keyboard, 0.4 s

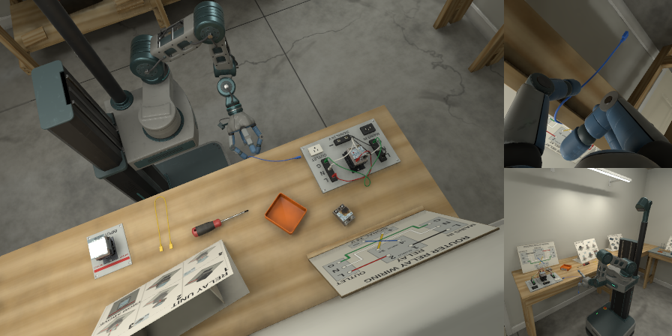R -91 1184 549, 31 52 -80, 93 0 37, 30, tips 0 -26 158, -23 0 98, 0 23 156, -126 0 136. Base. Camera 1996, -7 92 38, 100 7 0

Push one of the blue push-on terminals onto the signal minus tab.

> a1 w5 e1 z2 middle 0 3 2
